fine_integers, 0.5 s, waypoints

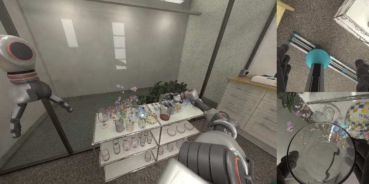R 435 -832 906, 86 20 -47, -44 76 -48, 95, tips 0 -58 145, 23 53 146, 0 54 146, -23 53 147. L 557 -43 1118, 0 0 -100, 0 -100 0, 126, tips 0 76 145, 23 -74 147, 0 -74 147, -23 -74 147. Base. Camera 111 -69 1356, 60 -68 -42, -75 -66 0
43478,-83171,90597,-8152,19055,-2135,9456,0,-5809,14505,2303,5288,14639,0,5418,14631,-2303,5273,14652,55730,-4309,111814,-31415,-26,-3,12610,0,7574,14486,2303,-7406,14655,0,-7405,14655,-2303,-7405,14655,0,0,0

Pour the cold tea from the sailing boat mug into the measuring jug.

43460,-83155,90649,-8150,19050,-2136,7950,0,-2154,14195,2303,3188,14564,0,3181,14548,-2303,3144,14568,55719,-4286,111822,-31417,-26,-5,12610,0,7574,14486,2303,-7406,14654,0,-7405,14654,-2303,-7405,14655,9,13,-3
